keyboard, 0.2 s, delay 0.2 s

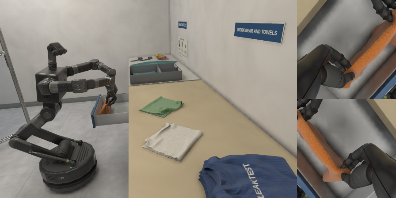R -397 655 1584, -61 79 -7, 70 57 43, 4, tips 13 37 124, 22 54 125, 4 57 125, -13 50 122, -27 51 109. L -419 655 1764, -61 79 -8, -78 -58 25, 3, tips 20 -37 124, 22 -57 126, 4 -54 125, -13 -48 121, -28 -50 109. Base. Camera 1458, -2 37 93, 100 6 0

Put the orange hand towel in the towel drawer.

R> d9 f10 w1 x4 L> d10 f10 w2 l1 x3
